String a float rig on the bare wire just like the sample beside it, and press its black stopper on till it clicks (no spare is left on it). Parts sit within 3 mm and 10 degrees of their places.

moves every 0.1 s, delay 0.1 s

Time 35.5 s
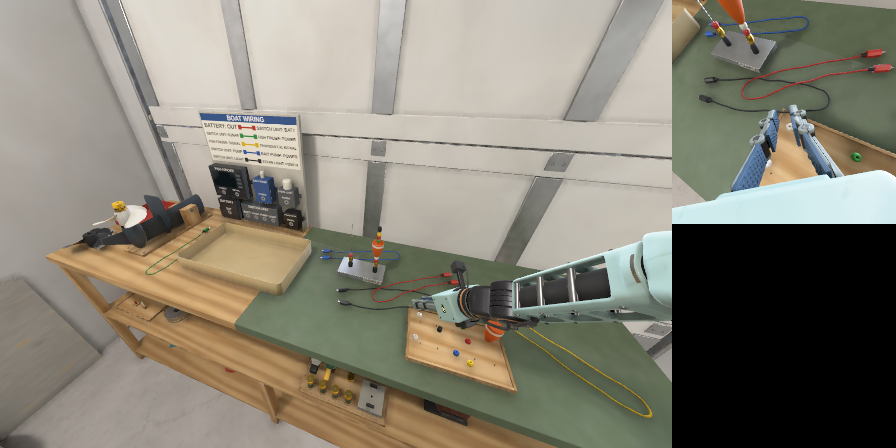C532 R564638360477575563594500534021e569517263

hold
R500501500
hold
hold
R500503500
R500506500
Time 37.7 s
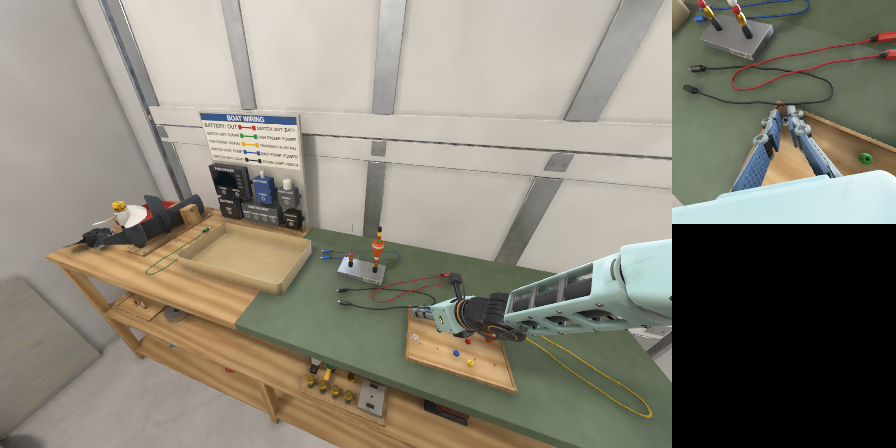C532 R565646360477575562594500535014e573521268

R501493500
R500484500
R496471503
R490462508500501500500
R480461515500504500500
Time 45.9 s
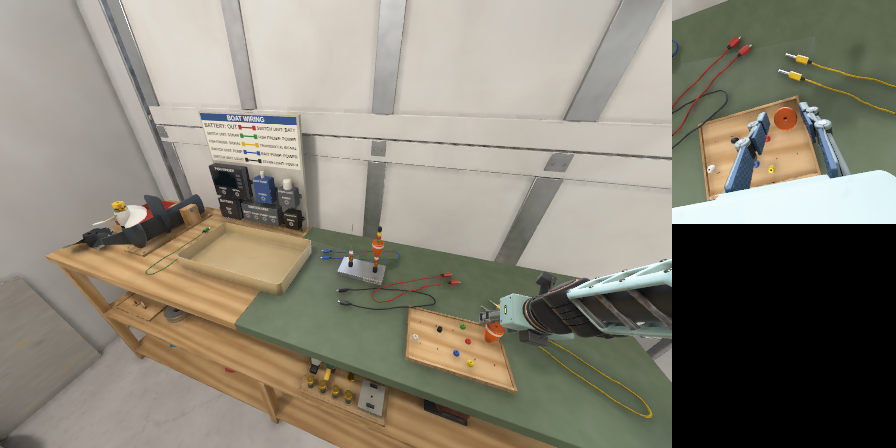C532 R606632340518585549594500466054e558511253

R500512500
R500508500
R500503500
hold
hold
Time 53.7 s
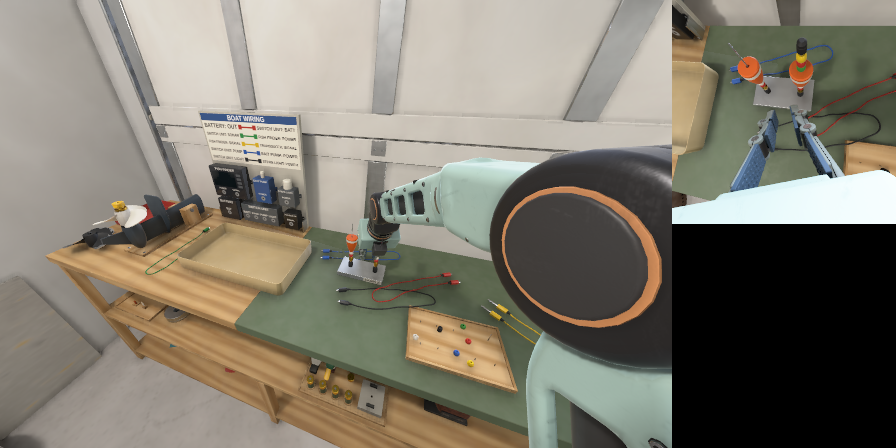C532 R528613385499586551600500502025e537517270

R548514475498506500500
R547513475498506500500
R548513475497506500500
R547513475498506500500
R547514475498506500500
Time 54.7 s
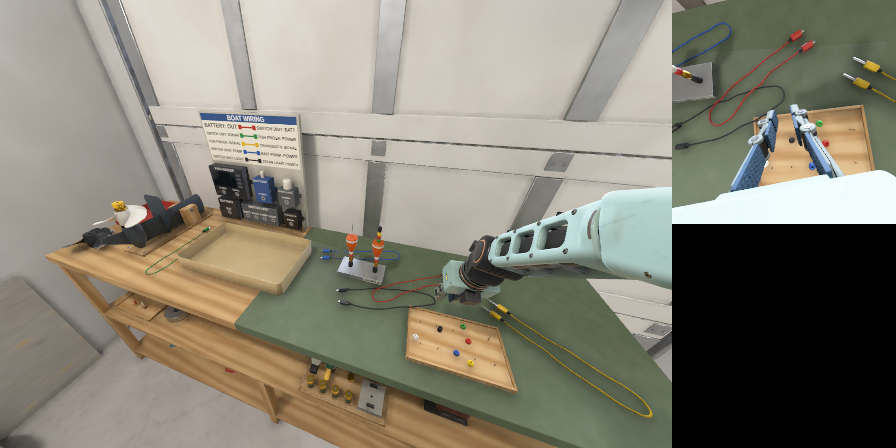C532 R584629356509589545598501479025e555513260

R527524486499504500500
R513519493
R504513497
R501506499
hold
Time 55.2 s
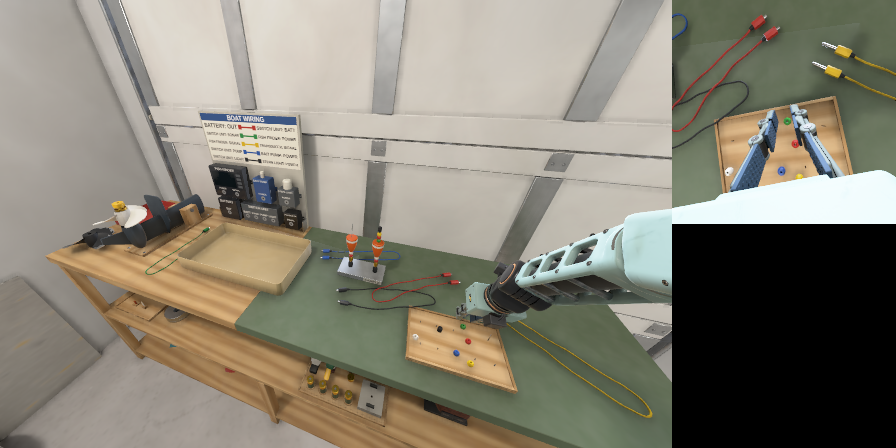C532 R594639351511589544597500475025e560515263

hold
R499502500
R499506499
R499511499500500499500
R500514500
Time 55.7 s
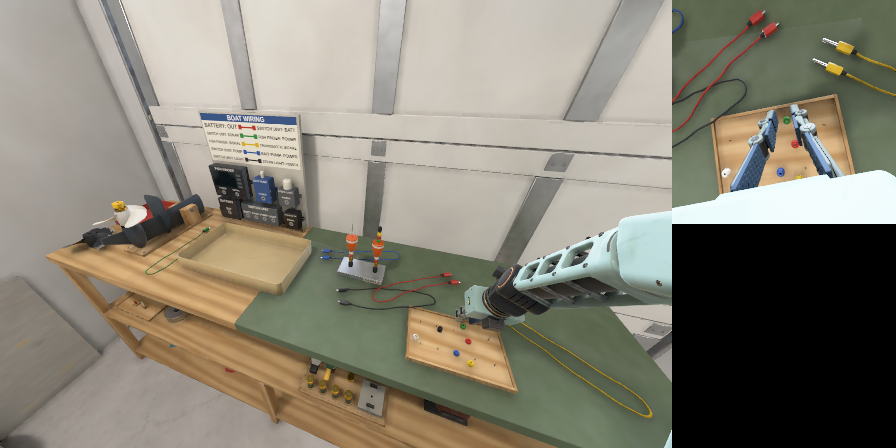C532 R593641351511589544597500474025e560515264

R499512500
R500508500
R500503500
hold
hold
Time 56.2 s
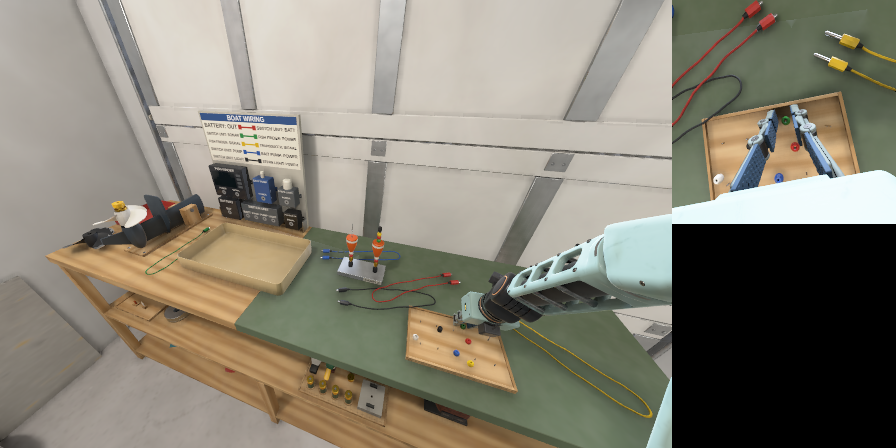C532 R593645351512589544597499474025e562517267

R500500500500500500486
hold
hold
hold
hold
R500500500500500500495
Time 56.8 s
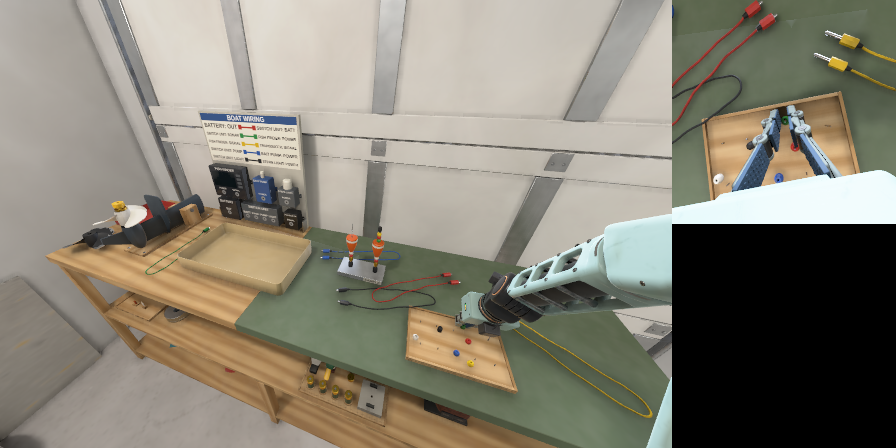C532 R593645351512589544597499474014e562517267

hold
hold
R500493500
R499484501
R494472504
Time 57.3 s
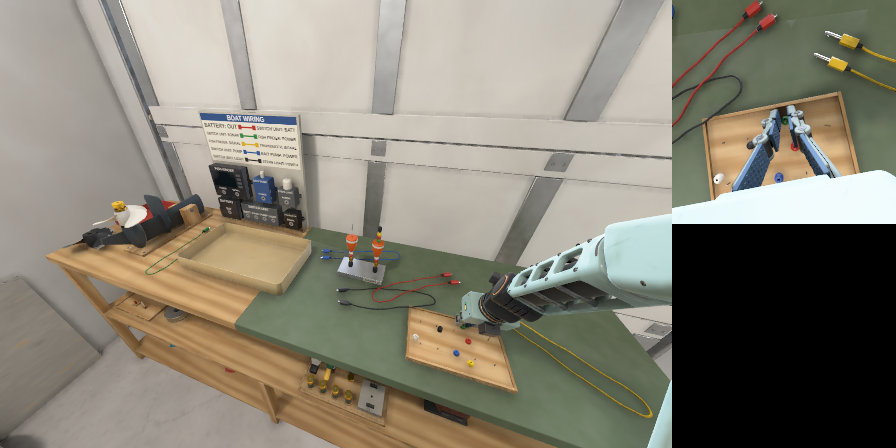C532 R593643351512589544597500474014e560516265

R488463508
R477464515500497500500
R466471521500495500500
R461475526500495500500
R459476527500495500500
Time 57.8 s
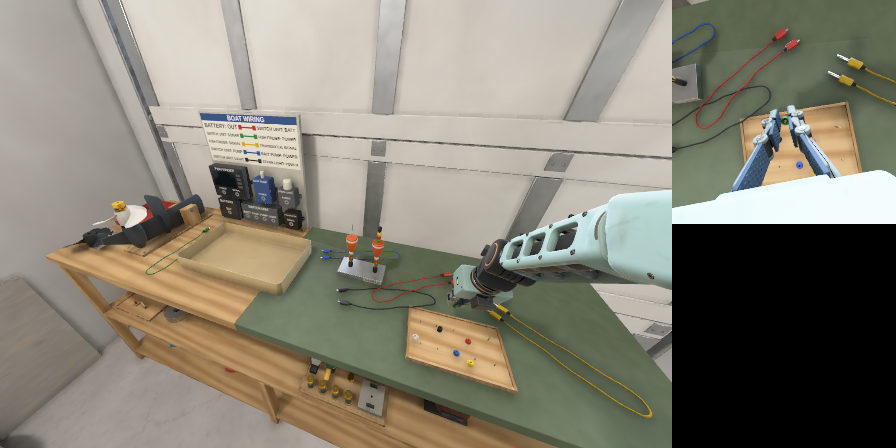C532 R581626359510589544598499479014e550512260

R458477526500494500500
R458478526500494500500
R458477526501495500500
R459477526501495501500
R458477526500495501500
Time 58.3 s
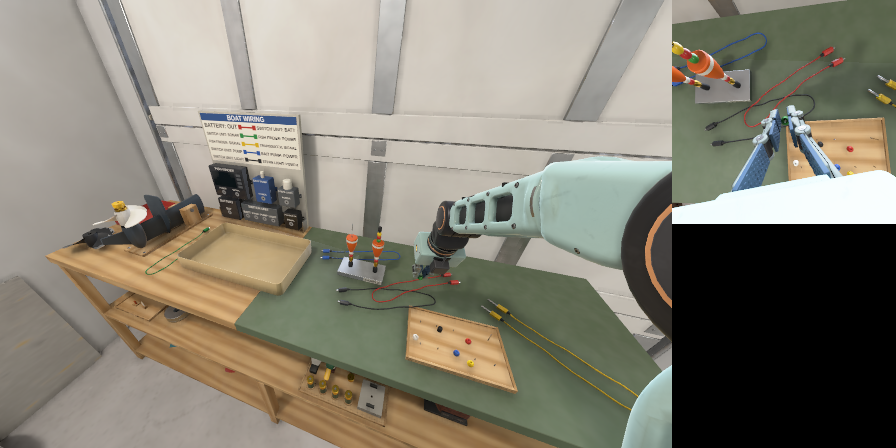C532 R560614371506589545599499488014e545513262

R458477526500495500500
R458477527501495500500
R459477526501495500500
R459478526501494500500
R459478527501494500500
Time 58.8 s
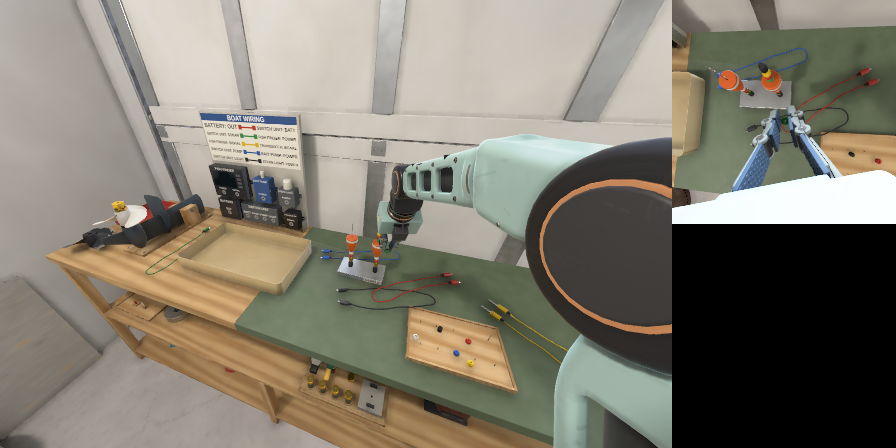C532 R534600387502589545600499498014e538517271

R460479531500495500500
R465483536500495500500
R473490541
R482495541
R490499533502499501500
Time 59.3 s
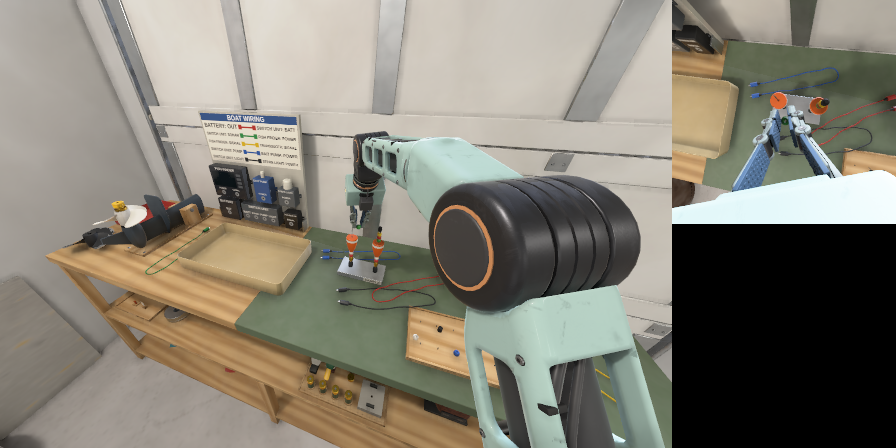C532 R517591404498590544600499506014e533528286

R496500522
R499499510
R500500503
hold
hold
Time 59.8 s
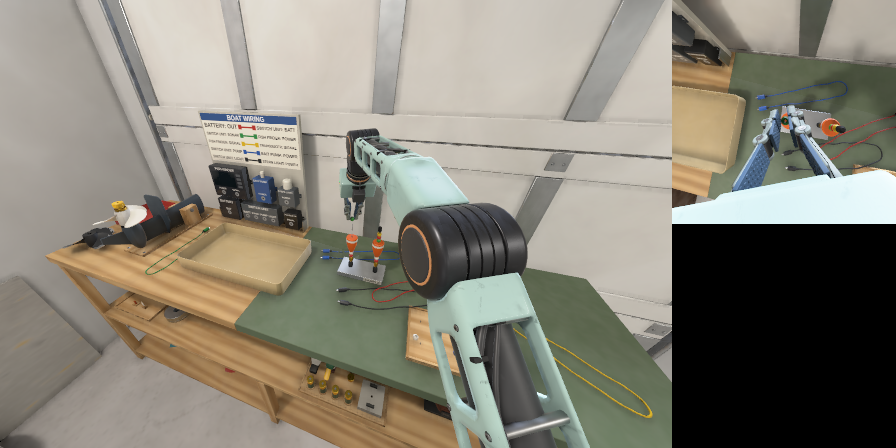C532 R514591414497589545600500507014e531537296

R501504500
R501508500499500499500
R500509500
R500509500
R500512500
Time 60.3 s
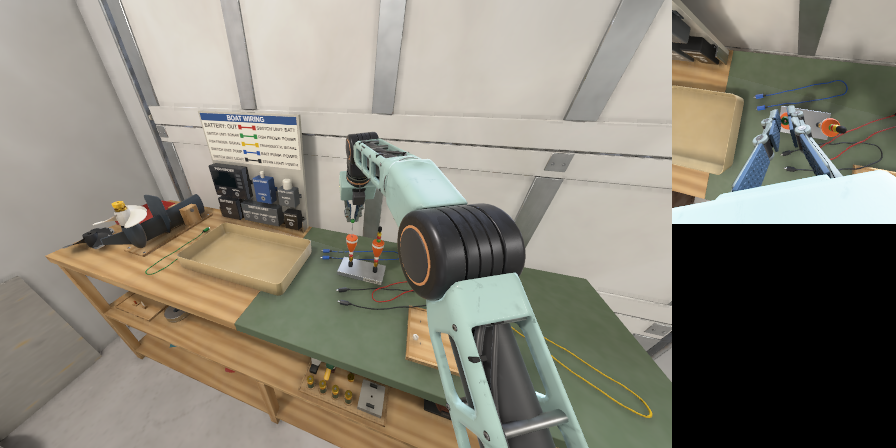C532 R514594414498589545600499507014e531538296

R500516500
R500523500
R500527499
R500522499
R500513500
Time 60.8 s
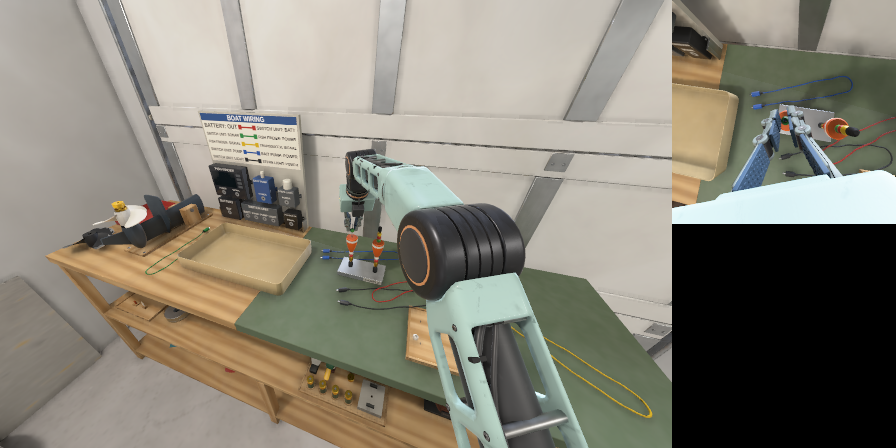C532 R514604414498589545600499507014e531538296

R500505500
hold
hold
R500500500500500500511
hold
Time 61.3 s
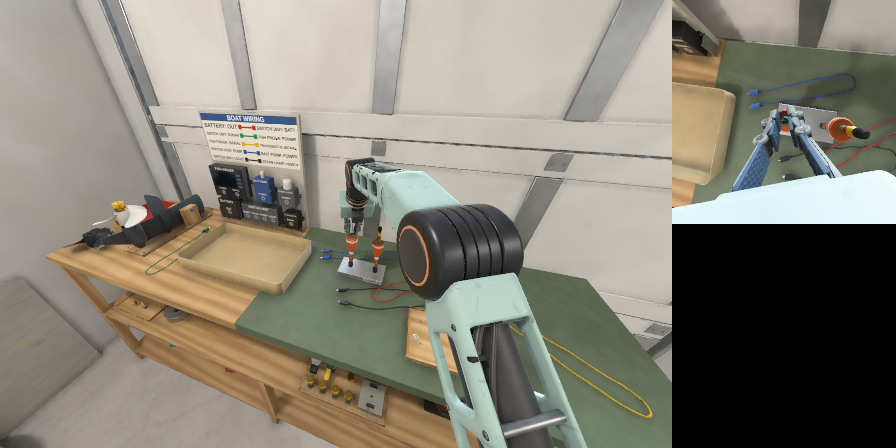C532 R514608414498589545600499507014e531538296

hold
hold
R500500499
R501498493
R501496486
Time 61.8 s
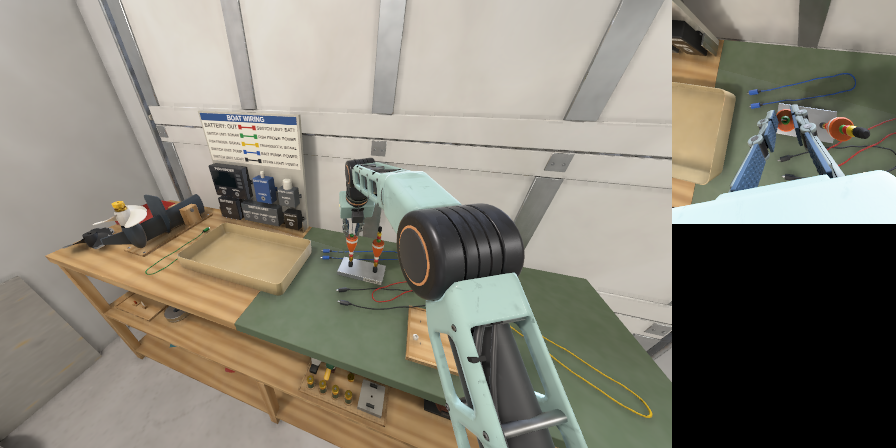C532 R514608413498589545600499507025e531537295

R504493473
R508493462
R517496456500502501500
R526502457500504501500
R534509462499505500500
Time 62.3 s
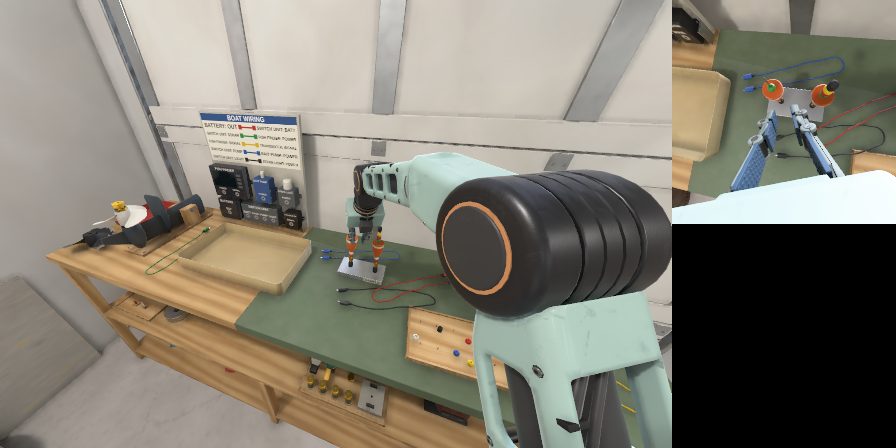C532 R522606393498589546600500504025e535521277

R538513467499505500500
R540516469499505500500
R541515469499505500500
R541515469499506500500
R540515469499506500500
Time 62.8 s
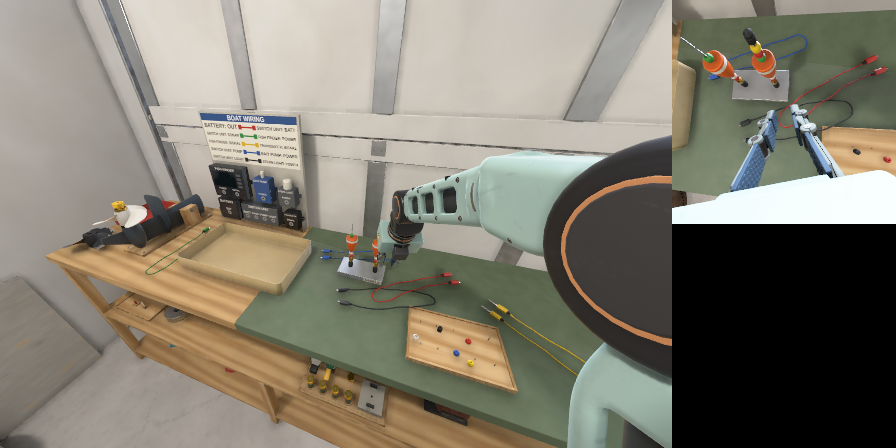C532 R541613377502589546600500496025e540515266

R540515470499505500500
R540515470499505500500
R541515469499505500500
R539515469499506500500
R540515469499506500500
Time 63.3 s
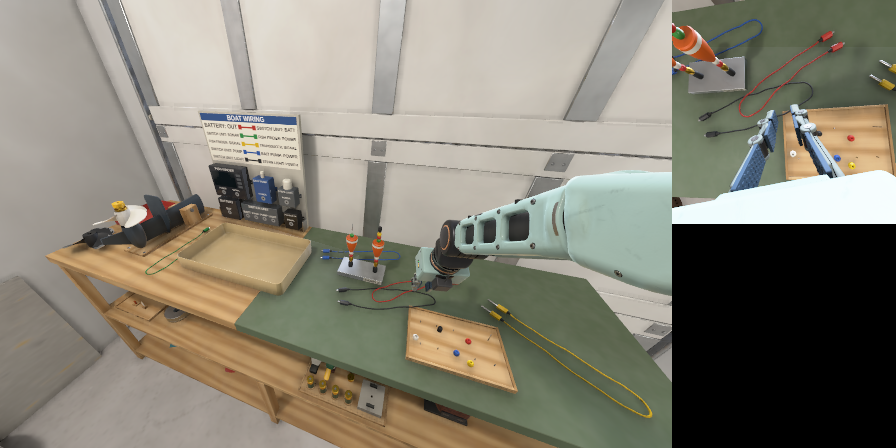C532 R564621361506589545599500486025e546511257

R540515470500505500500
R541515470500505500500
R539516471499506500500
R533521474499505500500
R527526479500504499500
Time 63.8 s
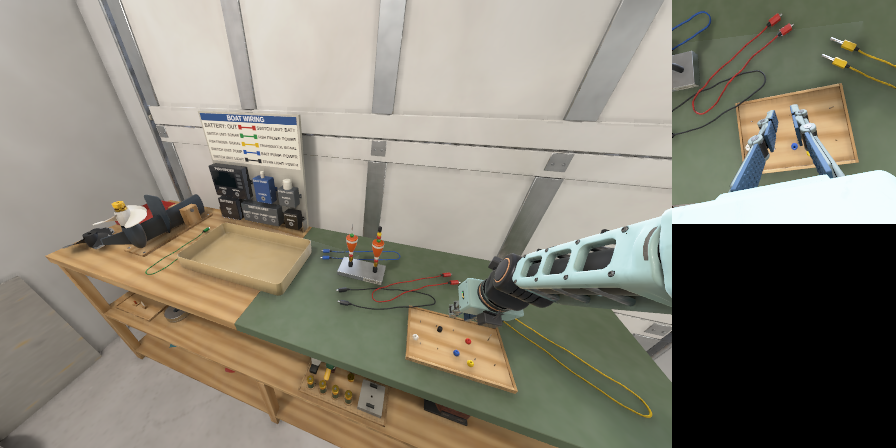C532 R587632343511589544597501475025e553510253

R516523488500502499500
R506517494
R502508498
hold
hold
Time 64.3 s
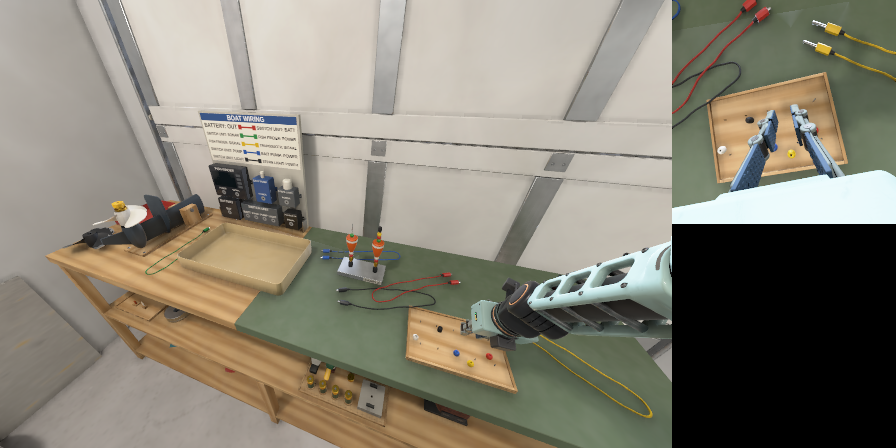C532 R591639340512589544596500473025e558512255

hold
hold
R504500496
R509500490
R515500482e504498491
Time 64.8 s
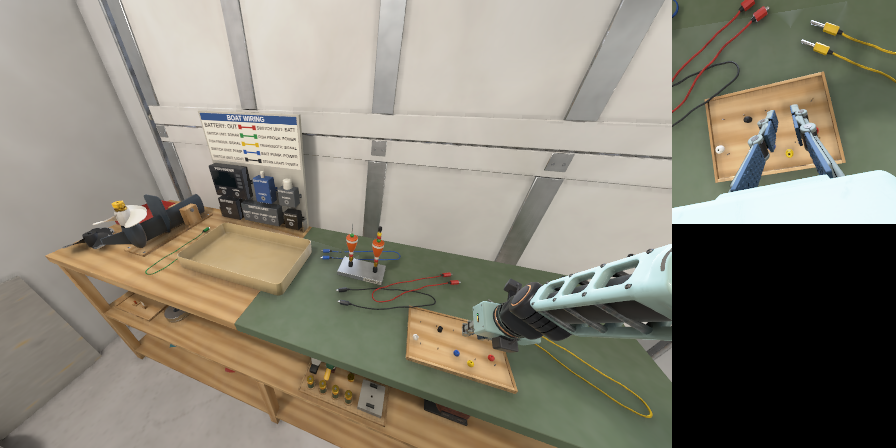C532 R593639338512589544596500473025e558512255

R519500477
R516500480
R512500486
R505501493
hold
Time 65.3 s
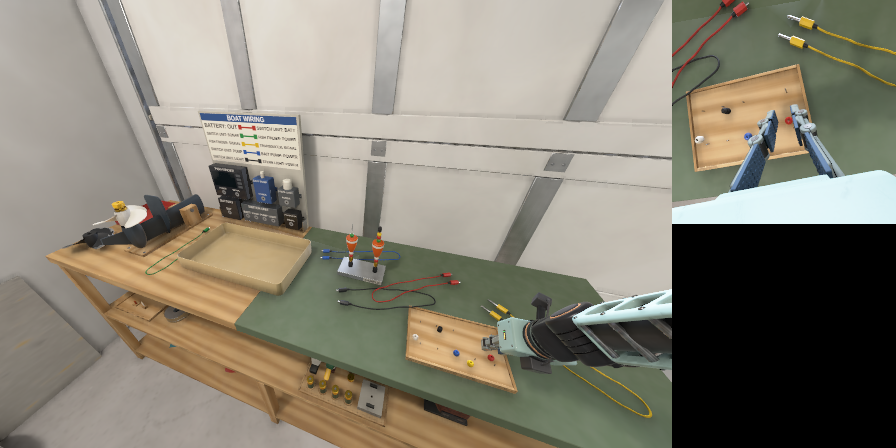C532 R601639329512589544596500473025e561511249

R500500500
hold
hold
R500503500
R500506500
R500511500
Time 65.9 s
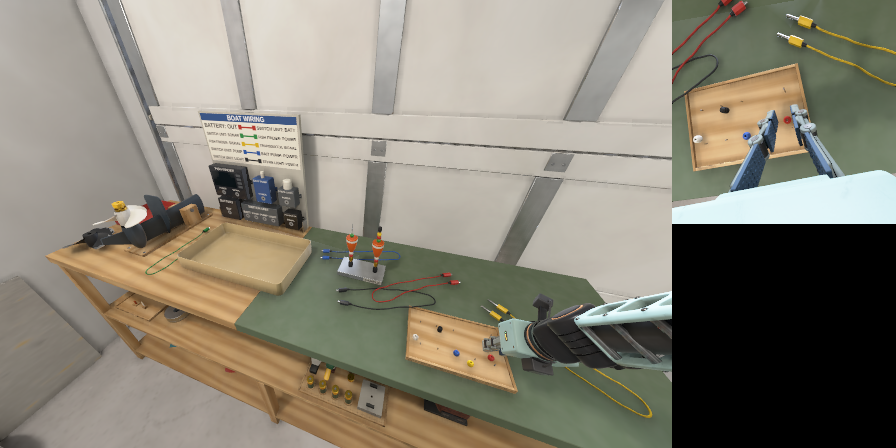C532 R601640329513589544596500473025e562511250

R501514500499500501500
R501512500
R501507500
R500503499
R500501500
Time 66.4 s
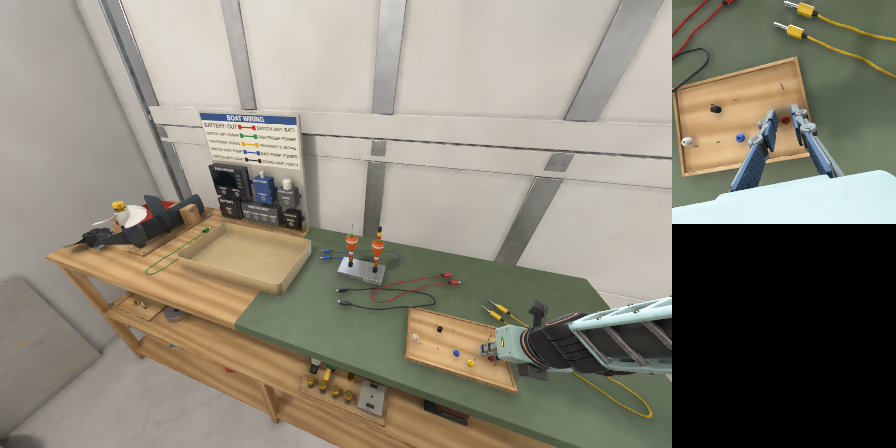C532 R601645329512590543596500473025e567513252

hold
R500500500500500500485
hold
hold
hold
